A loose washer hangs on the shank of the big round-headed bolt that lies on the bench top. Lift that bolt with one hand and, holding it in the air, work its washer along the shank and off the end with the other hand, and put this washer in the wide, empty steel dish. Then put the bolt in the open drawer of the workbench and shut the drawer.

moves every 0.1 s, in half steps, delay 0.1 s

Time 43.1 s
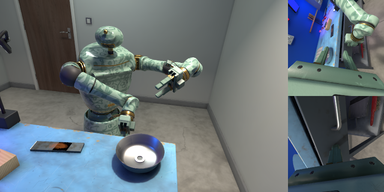C525 R481630384489556418502583556000e424565423 L517575413424540448514587547047e545574509

R493498452
R495498466
R495498472
R495498478
R498498484
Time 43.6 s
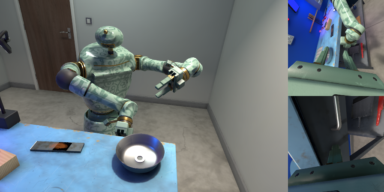C525 R480630374489556418502583556000e421568421 L517575413424540448514587547047e545574509

R498498488
hold
hold
R498498484
R497498478
hold
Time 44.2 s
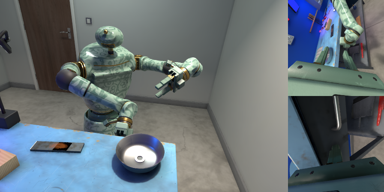C525 R480630373488556418502583556000e421568421 L517575413424540448514587546047e545574509

hold
hold
R498498490
R500498504
R503498532
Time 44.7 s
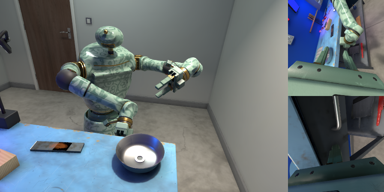C525 R480630373488556418503583556000e421568421 L518575413424540448514587547047e545574509

R508498564
R510496580
R510498576 L500498502
R508500558
R505498540
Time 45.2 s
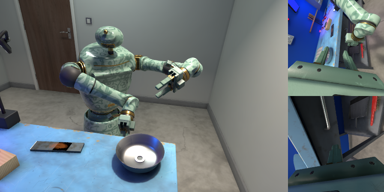C525 R482630389489556418502583556000e424565423 L517575413424540448514587547047e545574509

R503498522
L500498502
hold
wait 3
R498498500500500500540
R498498500500500500540
